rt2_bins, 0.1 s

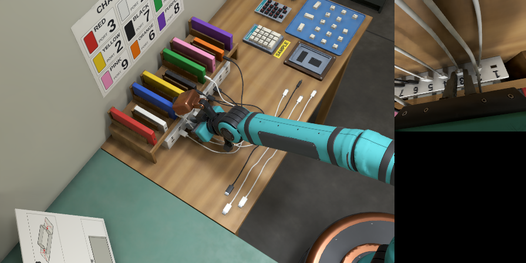R 808 -61 37, 75 -4 -66, 6 100 0, 15. Camera 380 472 1199, 30 -39 -87, -86 -51 -6

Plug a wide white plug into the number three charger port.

0 128 128 128 128 128 128 186
